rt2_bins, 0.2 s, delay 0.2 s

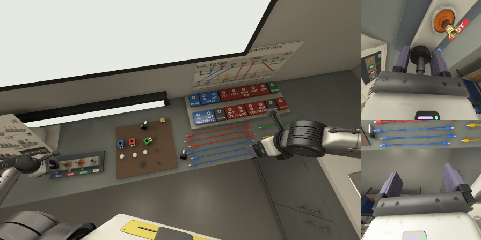R 370 -269 331, 7 5 -100, 52 -85 -1, 94. L 102 694 60, 1 0 -100, -79 -61 0, 48. Base. Head 12 69. Camera 215 12 836, 36 8 -93, 21 -98 0

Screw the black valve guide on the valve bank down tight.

0 128 128 128 128 128 128 0 128 128 128 128 127 211 124 128 128 128 128 128
